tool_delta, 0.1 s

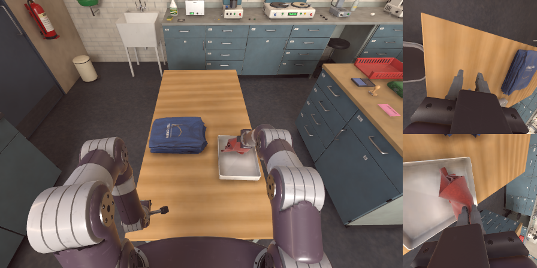R 229 787 666, 4 77 64, 2 -64 77, 9. L -235 827 297, -8 88 47, 1 -47 88, 31. Base. Head 0 48. Camera 1761, 0 74 67, 100 0 0

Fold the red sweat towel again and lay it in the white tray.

R495531498497499500496 L500500500 B500500500
